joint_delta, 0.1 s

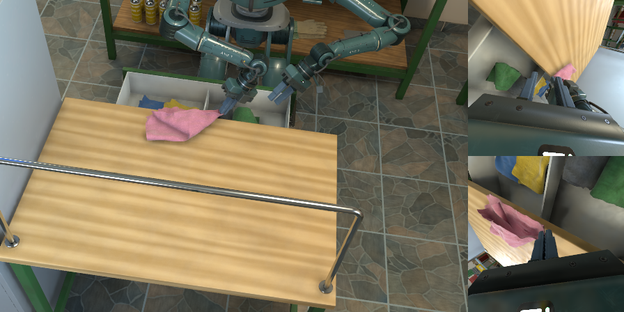R joints 85 4 -103 86 68 -103 55, 469 -43 833, 25 -47 -85, -40 75 -53, 2. L joints 61 63 -72 124 71 -43 -85, 447 122 898, 42 -61 -67, 38 -55 74, 34. Torso joints 337. Base. Camera 1728 38 2210, -61 -1 -79, -11 99 7

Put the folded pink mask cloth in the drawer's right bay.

R504478472496504496521498 L498499499499497502500500 T502 B500500500
